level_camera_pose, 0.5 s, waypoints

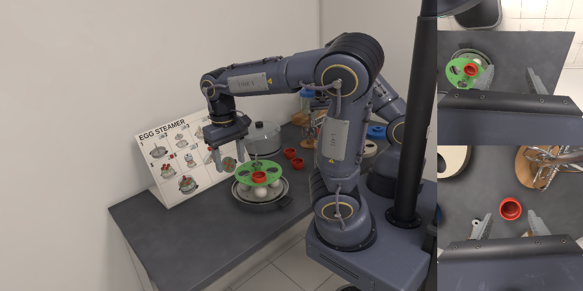R 402 615 1335, 0 100 0, -98 0 19, 68. L -32 417 726, 0 100 0, -86 0 -51, 61. Camera 688, -7 44 89, 99 15 0
R600654584500600500402500519068 L492604432500600500414500449061

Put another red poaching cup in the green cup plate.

R600660584500600500402500518068 L492604431500600500414500449061
